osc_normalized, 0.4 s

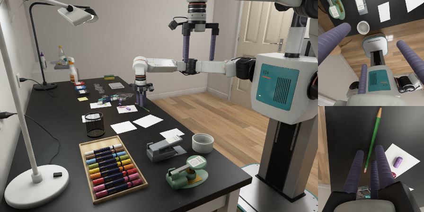R 628 -517 26, 0 0 -100, 36 93 0, 34. L 591 -39 373, 0 0 -100, 0 -100 0, 116. Camera 1068 628 488, -41 -84 -36, -90 44 0

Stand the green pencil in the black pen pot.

[0.003, -0.007, -0.095, 0.000, 0.000, 0.000, 0.45, -0.001, 0.001, 0.000, 0.000, 0.000, 0.000, -1.00]
